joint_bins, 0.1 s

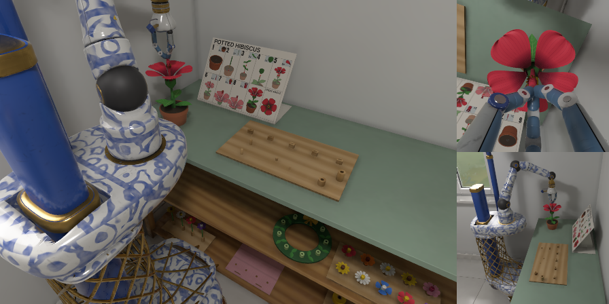R joints -68 30 -51 97 25 65 -67, 456 233 294, 1 0 -100, 23 97 0, 0, tips 0 -5 147, 7 4 147, -5 4 147. Torso joints 582. Camera -336 -548 669, 67 43 -61, 54 -84 0

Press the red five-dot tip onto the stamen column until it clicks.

128 127 128 128 127 129 128 28 128 129 127 127 128 127 129 128 127 128
